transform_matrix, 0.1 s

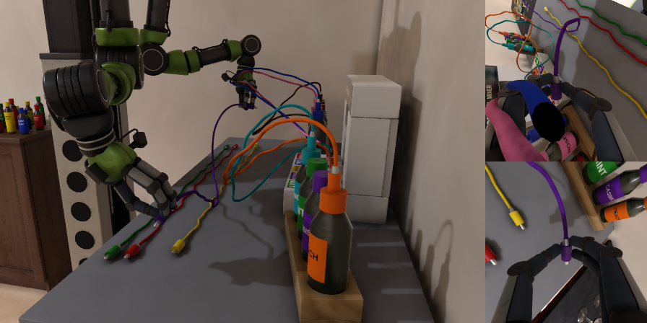R 267 -489 129, 69 4 -73, 68 -39 62, 11, tips 0 -15 145, 12 13 146, -12 14 146. L 328 194 206, 15 -76 -63, -40 54 -74, 10, tips 0 -1 144, 12 -27 147, -12 -29 146. Base. Camera 483 -1060 396, -13 95 -29, 99 13 0
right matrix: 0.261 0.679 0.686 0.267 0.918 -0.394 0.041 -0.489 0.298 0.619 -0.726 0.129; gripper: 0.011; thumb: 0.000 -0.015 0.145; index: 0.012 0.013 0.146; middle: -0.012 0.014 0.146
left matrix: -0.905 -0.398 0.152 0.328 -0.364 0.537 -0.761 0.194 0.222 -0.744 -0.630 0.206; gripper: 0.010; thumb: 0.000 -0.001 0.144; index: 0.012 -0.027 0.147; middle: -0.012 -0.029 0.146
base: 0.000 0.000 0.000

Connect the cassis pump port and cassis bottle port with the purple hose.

right matrix: 0.280 0.533 0.798 0.293 0.864 -0.502 0.032 -0.480 0.418 0.681 -0.601 0.171; gripper: 0.000; thumb: 0.000 -0.007 0.142; index: 0.012 0.006 0.143; middle: -0.012 0.006 0.143
left matrix: -0.932 -0.289 0.219 0.347 -0.309 0.318 -0.896 0.134 0.190 -0.903 -0.386 0.258; gripper: 0.000; thumb: 0.000 -0.010 0.140; index: 0.012 -0.018 0.144; middle: -0.012 -0.019 0.144
